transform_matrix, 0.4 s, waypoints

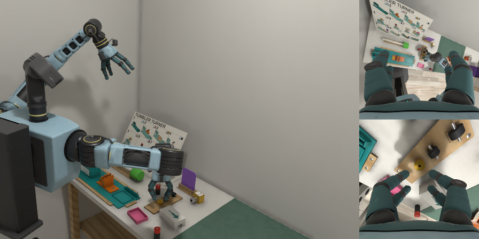R 388 -350 847, -9 -5 -99, 49 -87 0, 37, tips 18 -27 131, 19 26 131, -19 26 131, -19 -26 131. L 455 -69 1367, 35 -36 -87, -7 -93 36, 112, tips 19 66 131, 19 -66 131, -19 -66 131, -19 66 131. Base. Camera -724 -929 1697, 85 39 -35, 44 -90 7
right matrix: 0.868 0.488 -0.092 0.388 0.486 -0.873 -0.047 -0.350 -0.103 -0.004 -0.995 0.847; gripper: 0.037; thumb: 0.018 -0.027 0.131; index: 0.019 0.026 0.131; middle: -0.019 0.026 0.131; ring: -0.019 -0.026 0.131
left matrix: 0.934 -0.067 0.352 0.455 0.067 -0.932 -0.355 -0.069 0.352 0.355 -0.866 1.367; gripper: 0.112; thumb: 0.019 0.066 0.131; index: 0.019 -0.066 0.131; middle: -0.019 -0.066 0.131; ring: -0.019 0.066 0.131
base: 0.000 0.000 0.000

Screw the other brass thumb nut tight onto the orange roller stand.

right matrix: 0.870 0.484 -0.090 0.389 0.481 -0.875 -0.054 -0.351 -0.105 0.004 -0.994 0.809; index: 0.019 0.027 0.131; ring: -0.019 -0.027 0.131
left matrix: 0.933 -0.067 0.353 0.455 0.067 -0.932 -0.355 -0.069 0.353 0.355 -0.866 1.367
